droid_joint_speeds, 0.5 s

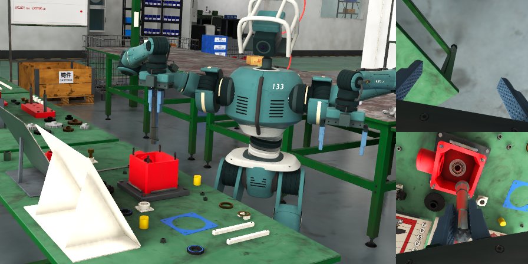R joints 128 63 -103 106 -68 105 -126, 396 -310 302, 1 1 -100, 18 98 1, 19. L joints 134 58 -123 103 113 -91 39, 431 306 248, 0 -1 -100, 1 100 -1, 110. Torso joints 352. Base. Camera 2106 301 654, -94 -25 -23, -27 96 6

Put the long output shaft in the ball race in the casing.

[-0.25, 0.24, -0.07, 0.34, -0.24, -0.26, 0.05, 1.00, 0.00, 0.00, 0.00, 0.00, 0.00, 0.00, 0.00, 0.00, -0.001, 0.000, 0.000, 0.000]
